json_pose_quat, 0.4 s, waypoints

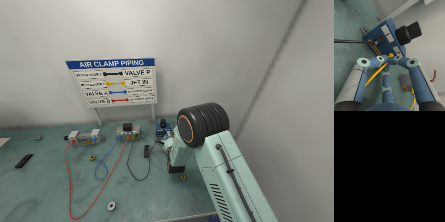R 608 120 898, 97 1 -25, 13 -87 48, 4, tips 0 -11 145, 5 2 140, -13 -4 144. Base. Head -7 38. Camera 58 199 1522, 79 -10 -61, -13 -99 0
{"arm": {"position": [0.608, 0.120, 0.898], "rotation": [0.156, 0.764, 0.206, 0.592], "gripper": 0.004, "thumb": [0.000, -0.011, 0.145], "index": [0.005, 0.002, 0.140], "middle": [-0.013, -0.004, 0.144]}, "base": [0.000, 0.000, 0.000], "head": [-0.129, 0.655]}

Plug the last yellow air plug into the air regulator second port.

{"arm": {"position": [0.602, 0.118, 0.897], "rotation": [0.156, 0.764, 0.204, 0.592], "gripper": 0.036, "thumb": [0.000, -0.024, 0.147], "index": [0.027, 0.016, 0.148], "middle": [-0.020, 0.012, 0.147]}}
